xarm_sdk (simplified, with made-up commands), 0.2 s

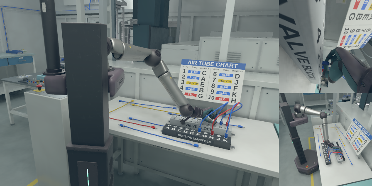R 301 -642 50, -18 -83 -52, 93 -32 18, 0, tips 14 37 105, 18 57 109, 7 45 62, -10 43 56, -22 42 51. Base. Camera -821 -265 554, 95 8 -29, 9 -100 2
arm.set_servo_cartesian([301.0, -642.3, 50.0, 160.5, 56.4, 54.8])
arm.set_gripper_position(0)
arm.move_thumb(13.7, 36.9, 105.3)
arm.move_index(18.3, 57.1, 108.6)
arm.move_middle(6.6, 45.0, 62.4)
arm.move_ring(-10.3, 42.8, 55.8)
arm.move_little(-21.9, 41.7, 51.2)
base.move(0.0, 0.0, 0.0)

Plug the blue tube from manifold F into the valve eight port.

arm.set_servo_cartesian([298.6, -637.7, 39.3, 155.8, 55.1, 51.0])
arm.move_thumb(21.1, 59.0, 90.4)
arm.move_index(24.3, 32.4, 90.3)
arm.move_middle(6.6, 44.9, 62.4)
arm.move_ring(-10.5, 43.0, 55.4)
arm.move_little(-21.2, 40.8, 52.1)
